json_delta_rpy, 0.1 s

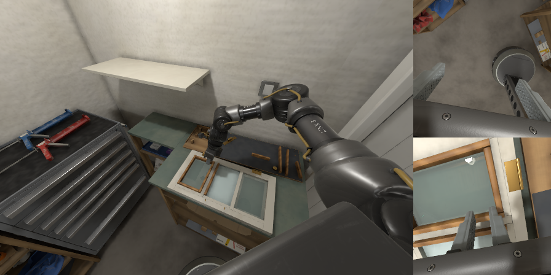R 559 -208 74, 9 15 -98, 71 -71 -4, 22. L 379 511 355, -1 0 -100, 0 -100 0, 110. Base. Head -21 43. Camera 134 -27 678, 68 -26 -68, -36 -93 0

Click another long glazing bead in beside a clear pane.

{"left": {"position": {"x": -0.3, "y": 0.0, "z": 0.1}}, "base": {"forward": -12.0, "left": 0.0, "turn_left": 0.4}}
